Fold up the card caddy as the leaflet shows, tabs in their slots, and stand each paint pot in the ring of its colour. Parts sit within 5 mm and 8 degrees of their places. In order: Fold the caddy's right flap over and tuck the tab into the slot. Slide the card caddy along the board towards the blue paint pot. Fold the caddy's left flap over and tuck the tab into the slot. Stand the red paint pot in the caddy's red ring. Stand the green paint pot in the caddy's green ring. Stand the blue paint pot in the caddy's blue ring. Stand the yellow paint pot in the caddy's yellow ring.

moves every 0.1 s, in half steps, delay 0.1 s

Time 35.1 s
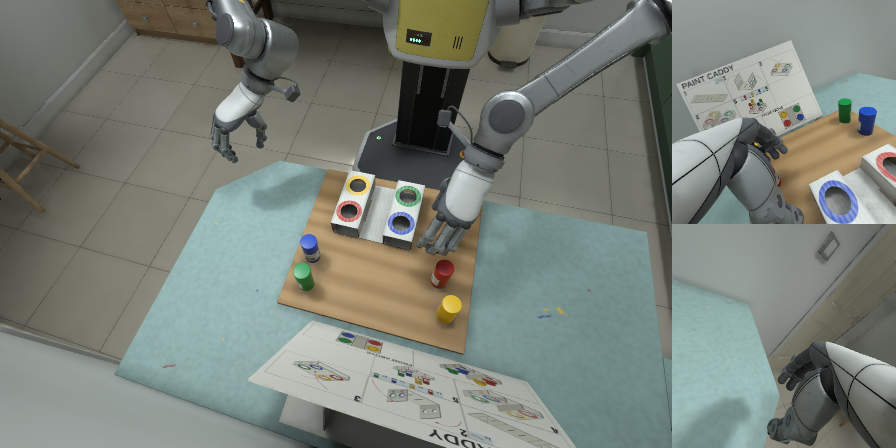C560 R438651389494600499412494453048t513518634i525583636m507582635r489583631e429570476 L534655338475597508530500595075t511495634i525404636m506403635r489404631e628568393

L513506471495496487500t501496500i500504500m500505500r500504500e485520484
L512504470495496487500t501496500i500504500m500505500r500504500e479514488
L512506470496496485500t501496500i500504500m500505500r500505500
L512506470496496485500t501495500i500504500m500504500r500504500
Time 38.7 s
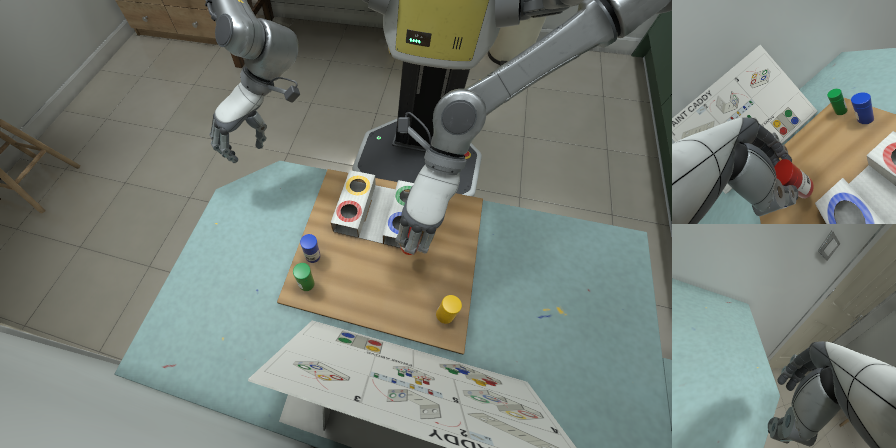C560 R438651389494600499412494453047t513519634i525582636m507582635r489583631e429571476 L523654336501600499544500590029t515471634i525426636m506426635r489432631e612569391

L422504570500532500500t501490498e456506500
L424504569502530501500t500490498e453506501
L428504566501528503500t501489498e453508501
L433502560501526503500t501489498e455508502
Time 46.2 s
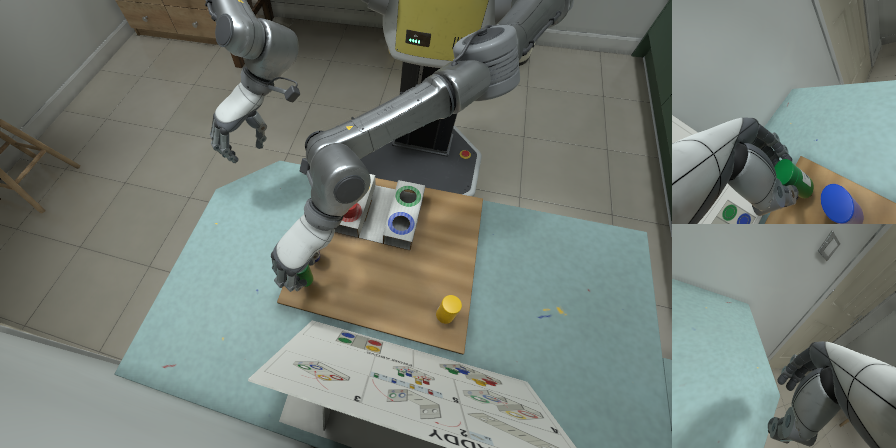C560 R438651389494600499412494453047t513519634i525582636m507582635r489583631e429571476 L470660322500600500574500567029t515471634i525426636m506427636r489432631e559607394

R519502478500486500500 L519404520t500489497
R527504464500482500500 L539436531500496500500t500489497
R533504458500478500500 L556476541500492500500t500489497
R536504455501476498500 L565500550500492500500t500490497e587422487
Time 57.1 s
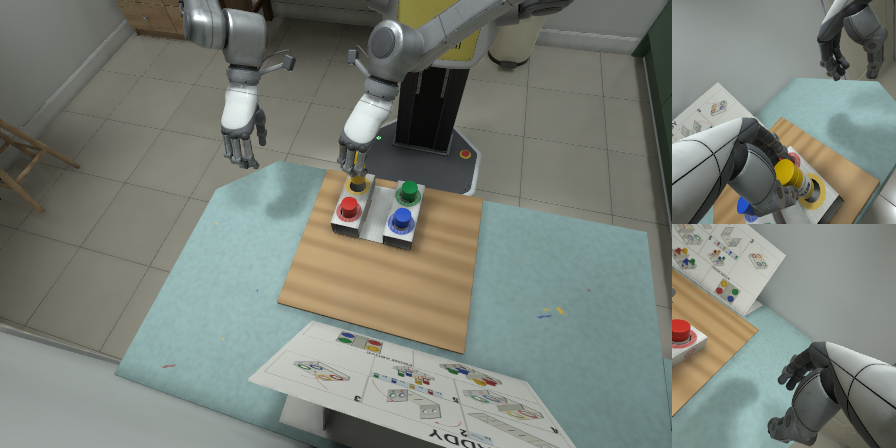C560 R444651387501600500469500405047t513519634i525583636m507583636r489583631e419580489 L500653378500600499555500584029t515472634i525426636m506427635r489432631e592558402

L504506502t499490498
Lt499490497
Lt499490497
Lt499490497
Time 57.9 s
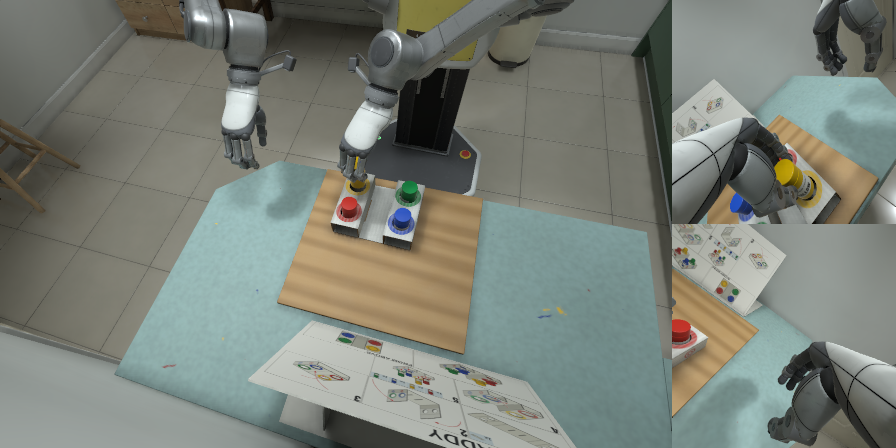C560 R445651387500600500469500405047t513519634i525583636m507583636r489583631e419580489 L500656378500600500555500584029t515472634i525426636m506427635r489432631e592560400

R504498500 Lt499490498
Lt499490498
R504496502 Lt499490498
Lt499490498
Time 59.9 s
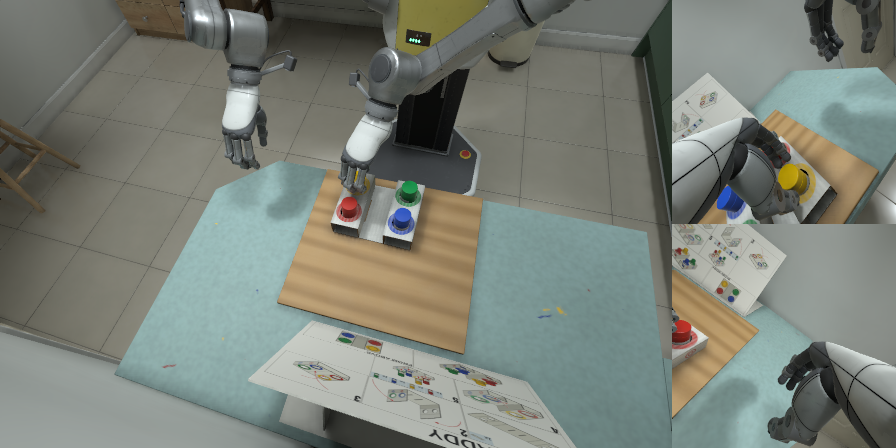C560 R445651387500600500469500405047t513519634i525583636m507583636r489583631e419580489 L500665378500600499555501584041t514478634i525420636m506421635r489425631e590566396

L553434476500492500500r500496500e553458520
L580460460500490500500e571476504
L598484450500488500500e582492494
L606494447500486500500e585502493
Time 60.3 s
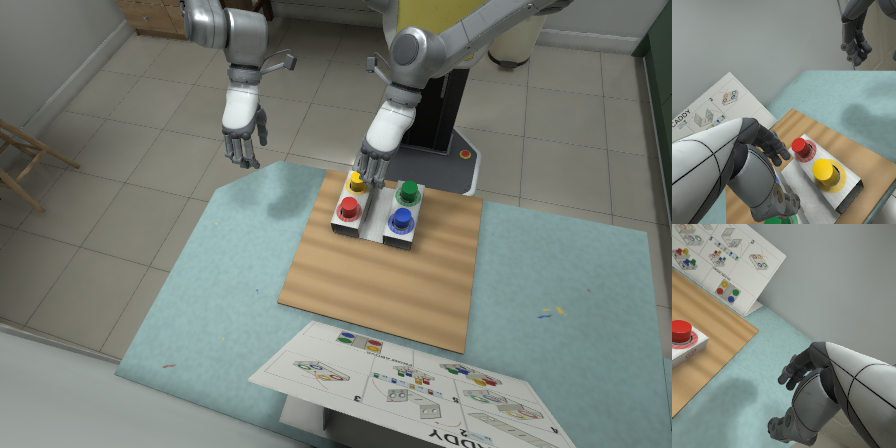C560 R445650387500600500469500405047t513519634i525583636m507583636r489583631e419580489 L513653371500600499550501587047t513481634i525417636m506417635r489417631e601557400

L606494447500486500500e583504496
L605494449501486498500e582504498
L604494451501486498500e588518494
L602496450500486500500e592530491
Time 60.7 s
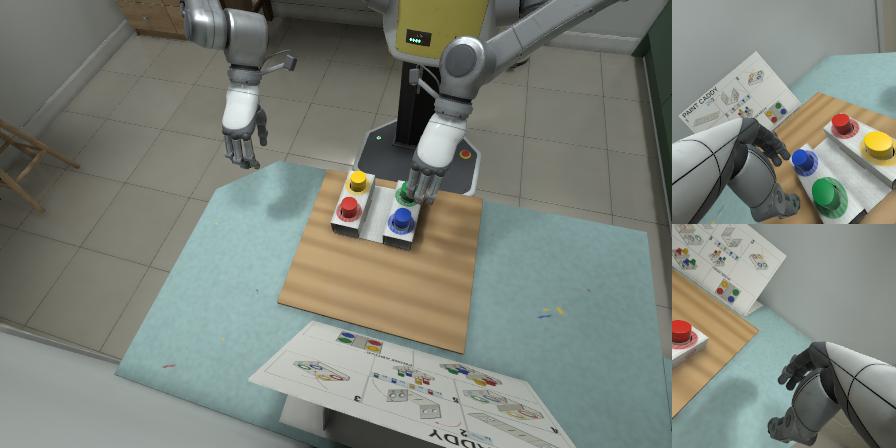C560 R445650387500600500469500405047t513519634i525583636m507583636r489583631e419580489 L532652361500600499542501591048t513481634i525417636m506417635r489417631e620557400

L592496454500486500500e578526498
L573496465500488500500e557520500
L549496479e541522497
L528496487499496497500e527522493
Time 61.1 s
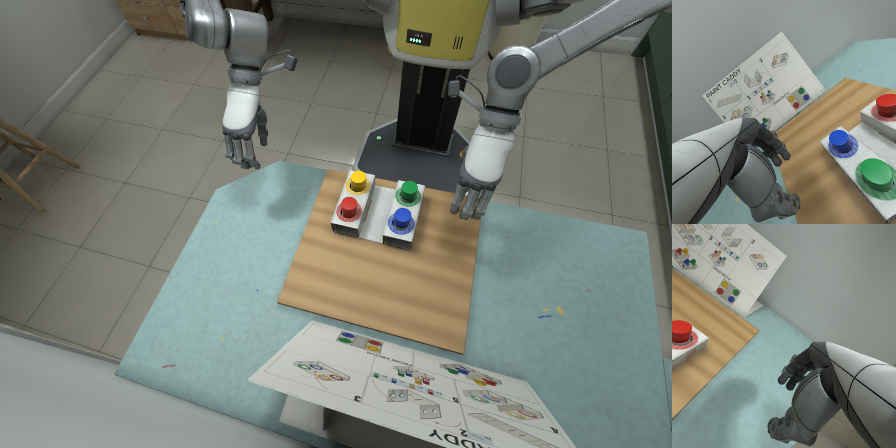C560 R445650387500600500469500405047t513519634i525583636m507583636r489583631e419580489 L552651351499600500532501595048t513481634i525417636m506417635r489417631e638562399

L516498494
hold
L502498501500500500500
hold
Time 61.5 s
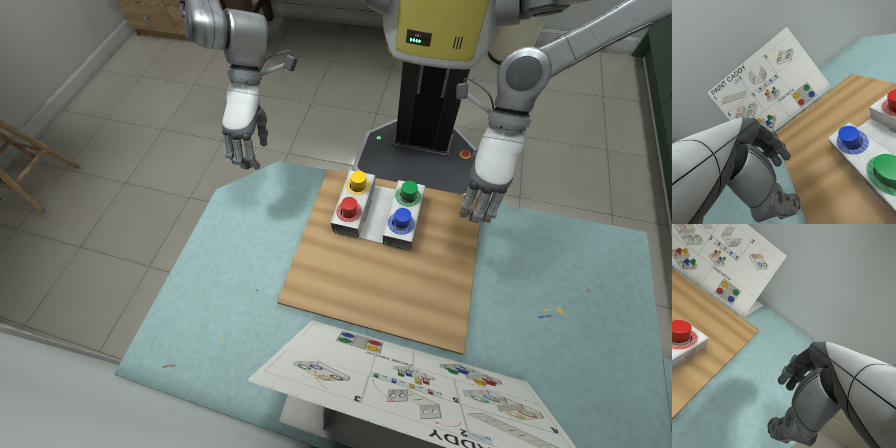C560 R445651387500600500469500405047t513519634i525583636m507583636r489583631e419580489 L554651350501600499531500595048t513481634i525417636m506417635r489417631e642565399

hold
hold
hold
L501500503
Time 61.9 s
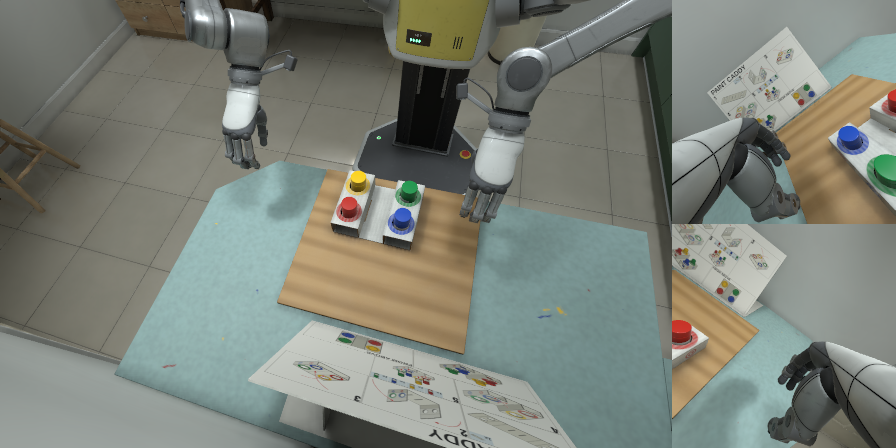C560 R445651387500600500469500405047t513519634i525583636m507583636r489583631e419580489 L554651350501600500531500595048t513481634i525417636m506417635r489417631e642565399

hold
hold
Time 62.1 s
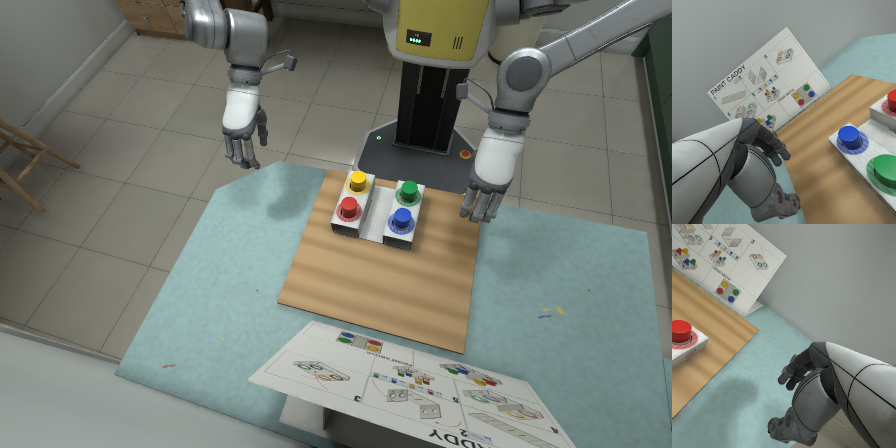C560 R445651387500600500469500405047t513519634i525583636m507583636r489583631e419580489 L554651350501600500531500595048t513481634i525417636m506417635r489417631e642565399

L501498503
hold
hold
hold
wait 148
done
